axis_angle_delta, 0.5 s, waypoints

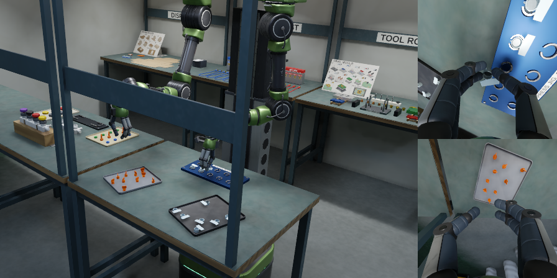R 564 -260 1048, 0 0 -100, -10 100 0, 26, tips 0 -22 145, 12 21 147, -12 21 147. L 308 45 892, 28 1 -96, -95 -11 -28, 11, tips 0 16 145, 12 -10 146, -12 -14 147. Base. Camera 1707 1076 1727, -75 -55 -37, -60 80 4

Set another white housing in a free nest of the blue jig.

right position: 0.0 -0.1 0.1; rotation: -0.26 -0.96 -0.01 0.6; gripper: 2.6; thumb: 0.0 -0.1 0.0; index: 0.0 0.0 0.0; middle: 0.0 0.0 0.0
left position: -7.7 -10.3 -1.2; rotation: 0.06 0.05 1.00 54.0; gripper: 0.0; thumb: 0.0 -0.3 -0.1; index: 0.0 0.0 0.0; middle: 0.0 0.6 -0.2
base: 0.0 0.0 0.0
